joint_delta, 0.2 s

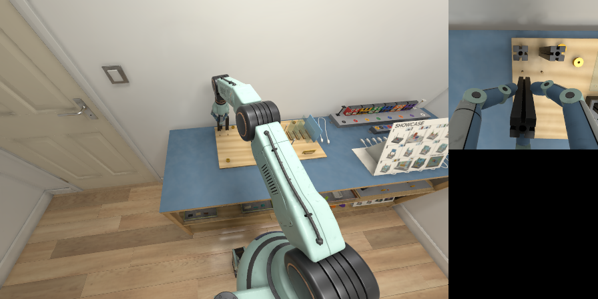R joints -11 65 39 -1 64 131, 718 136 152, 13 2 -99, -49 -87 -8, 21, tips 0 -18 146, 17 10 146, -16 9 146. Torso joints 321. Base. Head -7 53. Camera 42 201 764, 60 -8 -80, -13 -99 0

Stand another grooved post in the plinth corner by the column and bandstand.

R513413596503493487485t500511495i486491493m513494494 B500500500
